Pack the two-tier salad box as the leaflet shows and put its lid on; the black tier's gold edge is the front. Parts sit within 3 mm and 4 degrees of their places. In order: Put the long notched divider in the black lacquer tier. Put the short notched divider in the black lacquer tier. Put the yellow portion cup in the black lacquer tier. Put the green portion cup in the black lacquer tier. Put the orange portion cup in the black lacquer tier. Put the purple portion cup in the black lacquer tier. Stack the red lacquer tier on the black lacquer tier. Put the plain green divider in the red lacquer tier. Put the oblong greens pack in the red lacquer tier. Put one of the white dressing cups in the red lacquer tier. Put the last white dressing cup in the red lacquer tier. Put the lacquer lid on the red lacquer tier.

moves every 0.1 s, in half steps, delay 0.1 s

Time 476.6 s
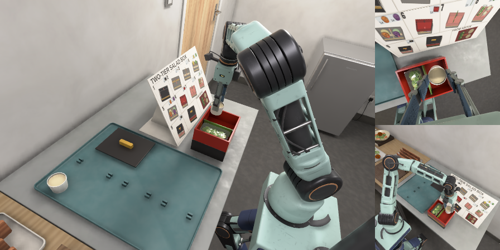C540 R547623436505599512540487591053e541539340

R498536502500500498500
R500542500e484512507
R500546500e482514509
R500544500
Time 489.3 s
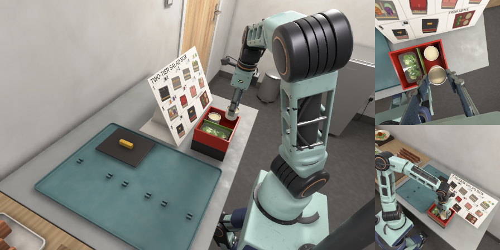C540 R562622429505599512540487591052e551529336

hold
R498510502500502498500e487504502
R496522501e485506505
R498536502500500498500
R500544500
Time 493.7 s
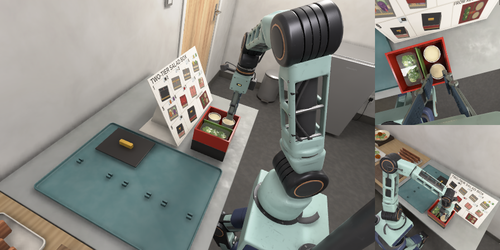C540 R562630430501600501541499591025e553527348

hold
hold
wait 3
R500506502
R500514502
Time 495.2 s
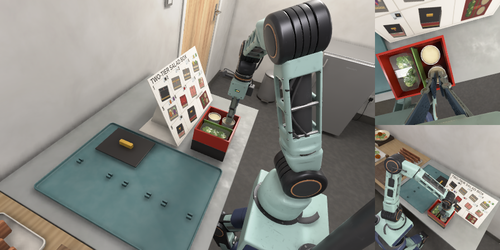C540 R562637431500600500540500591008e552529352

hold
hold
R500502500
R500504500
R500504500
R500500500
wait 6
R499502496
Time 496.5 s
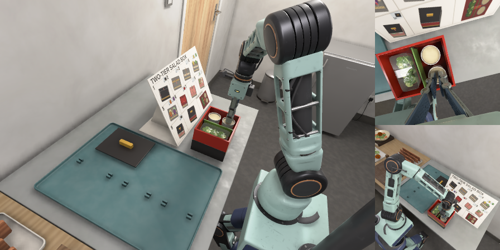C540 R562637431500600500540500591008e552528352

R497502493
R496498491
R495486495
R498472498
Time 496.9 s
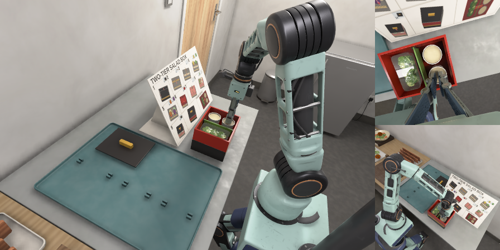C540 R561637429500600500540500591008e552528351

R500466500
R500470500
R500482500
R500494500
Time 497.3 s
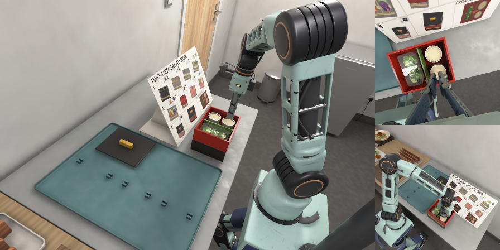C540 R561630429500600500540500591008e555527348

hold
hold
hold
R487500494500500500532
R472500485
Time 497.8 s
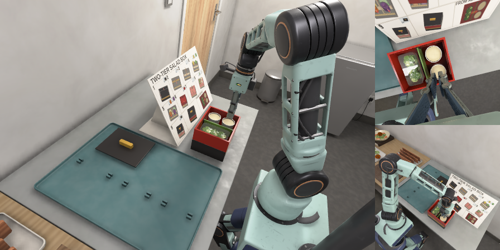C540 R561630429500600500541500591008e555527348

R453500469e486506467
R437500454e481508452
R425502433e481510436
R421502420e482514423
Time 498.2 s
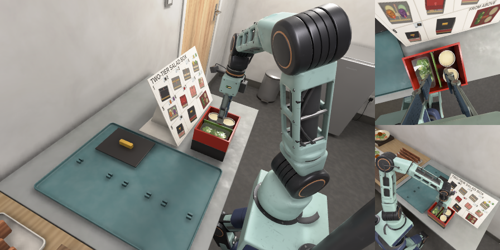C540 R549630421500600500541499591040e553528341

R420504414e485518418
R420506414e486522420
R423508423e488522435
R424508437e488520453
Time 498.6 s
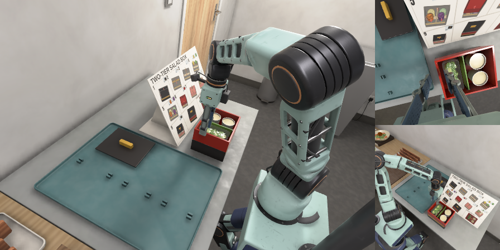C540 R531631403501600501540499591040e548532323

R425510454e485518471
R423510465e478518486
R419512477e470518496
R417514489e462522505
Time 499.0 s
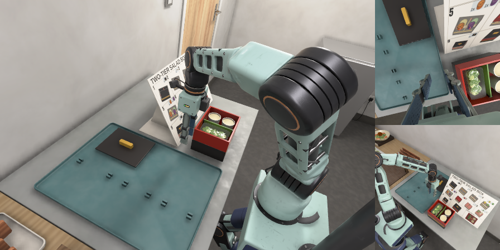C540 R514633393501600501541499591040e544537314

R411518500e450528515
R401520510e441534524
R392522521e433542532
R389526528e429550542
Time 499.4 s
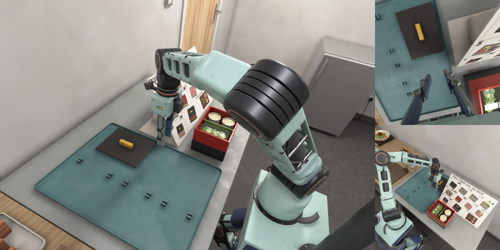C540 R494637394501600500541499591040e533543317

R388530534e430556548
R391532539e435558553
R408530536e448554549
R425528529e460546541
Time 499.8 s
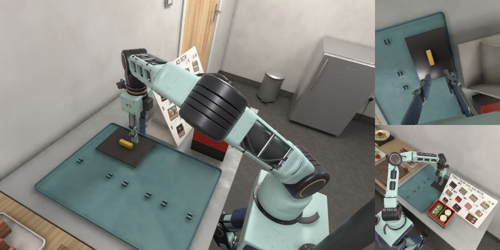C540 R470643401502600500541499591040e518556327

R450522517
R470514511
R485506505
hold
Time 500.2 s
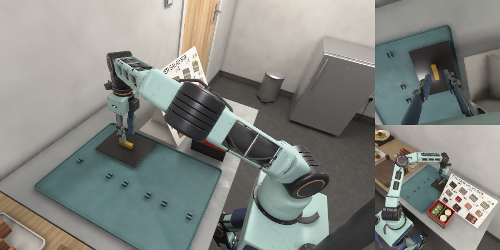C540 R460648405501600500541500591040e511564334

R500500502500498502500
hold
hold
hold
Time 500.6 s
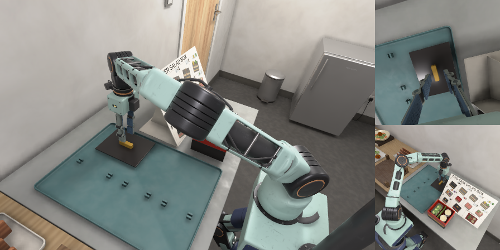C540 R460648405500600500540500592040e511564335

hold
R499508494
R500518490
R499534492
R500544498
R500538500
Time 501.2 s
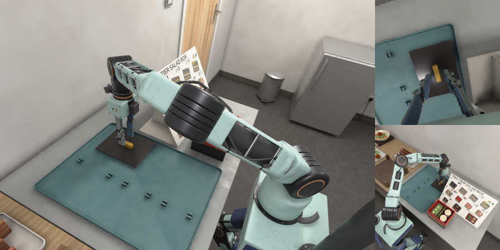C540 R460652403500600500540500592040e511565334

R500524500e493514495
R500512500
hold
hold
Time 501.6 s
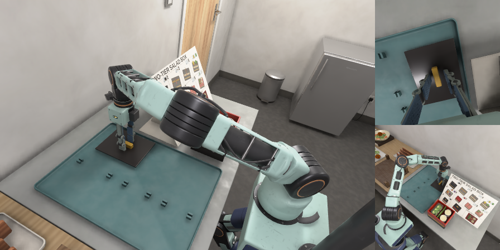C540 R460658403500600500540500592040e509568333

R500500500500500500467
hold
hold
hold
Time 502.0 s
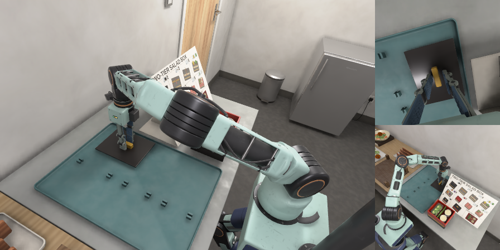C540 R460658403500600500540500592026e509568333

hold
R500500500
hold
hold
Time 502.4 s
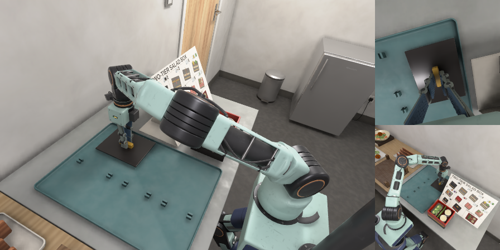C540 R460658403500600500540500592015e509568333

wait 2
R500488500
R500472498
R504458489
R512450480500504500500
R520446467500508500500
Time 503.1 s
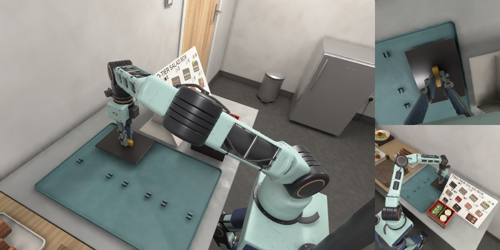C540 R460653402500600500540500592015e511565332

R530448459500514500500e530468457
R540450450500522500500e537468446
R551452444500530498500e544466441
R562454440498536498500e552464437
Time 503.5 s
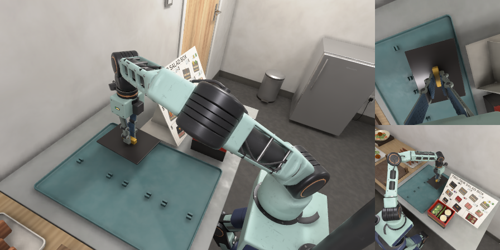C540 R466641394499600500550500587015e518557323

R569458437498540498500e559468436
R574464443498540498500e561472436
R577468449498538498500e558480442
R577474459498536498500e555486447
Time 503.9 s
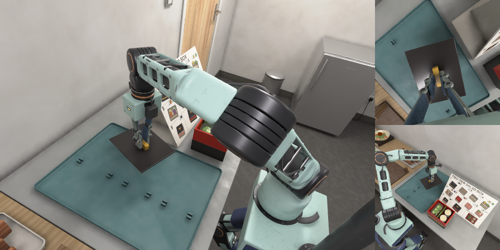C540 R481632381499600500572500569015e531550308

R577478468498534498500e552490453
R575480479500532498500e542496461
R573482491500530498500e533500467
R571486503498530498500
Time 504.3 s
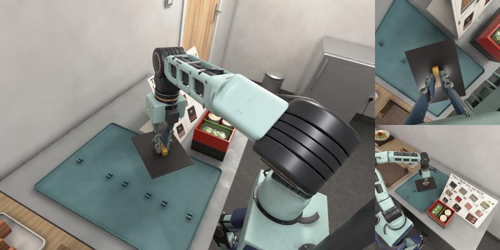C540 R498627373499600500588501548015e543547297

R569490513498528498500
R564492526500528498500
R561492536500528498500
R558494549500530498500
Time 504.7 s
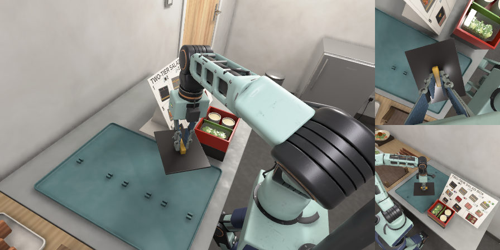C540 R513625375499600500596501528015e547546294

R556496559500532498500
R552496571500536498500
R551496585502540498500e456492563
R548498601502544500500e452492583
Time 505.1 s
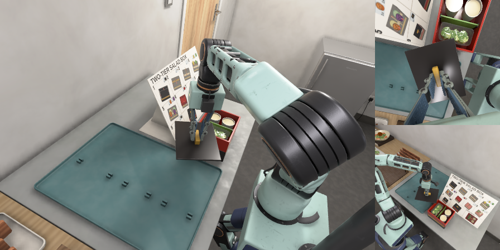C540 R525624388500600499600500503015e542544302

R547500610502546500500e453490601
R544502616500542500500e461490611
R540504615502536498500e469494614
R536504604502524498500e481498600
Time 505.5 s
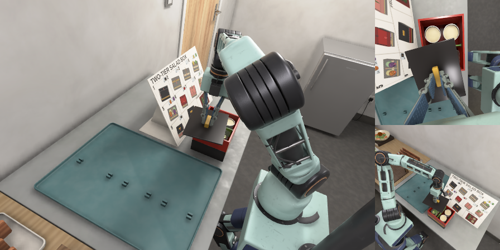C540 R536624411500600499596500471015e532542324

R529504585504512501500e491500582
R522502557
R512502533
R504500513
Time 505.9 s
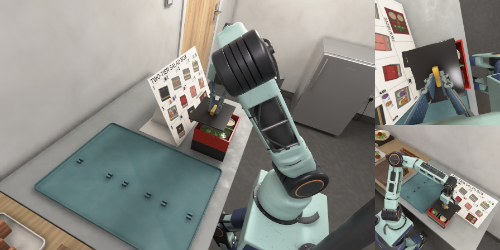C540 R543625429500600499591500459015e530541343

hold
R500498500
hold
hold
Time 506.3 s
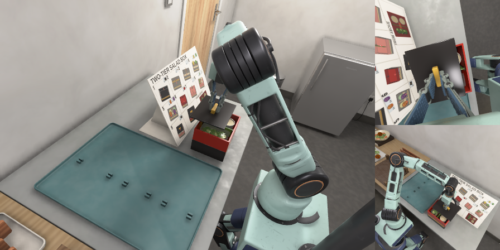C540 R544625431500600500591500460015e530541344

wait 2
R508500489500500498500
R518500479501500496500
R526504470501500496500
R529508467501500494500
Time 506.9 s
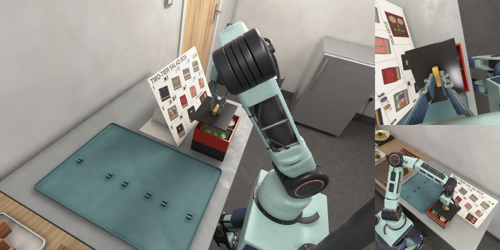C540 R546625429501600501591499460015e531541342

R521510475
R511512486499500496500
R505516495
R500518498
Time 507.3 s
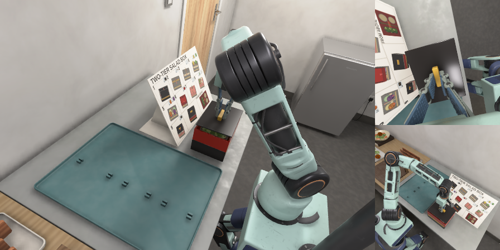C540 R550628423504600501591497460015e531541337

R498512500
R496508499
R492504497
R491502496
